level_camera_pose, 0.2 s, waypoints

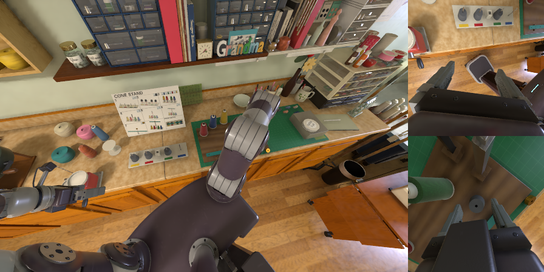R 309 758 520, 16 95 26, 85 0 -53, 68. L -434 547 120, 25 90 36, 97 -22 -12, 94. Base. Head -38 56. Camera 826, 0 83 56, 100 0 0
R577689380516595526585500447068 L391637280525590536597478488094 B500500500 E500500

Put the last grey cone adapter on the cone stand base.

R577696380516595526585500448060
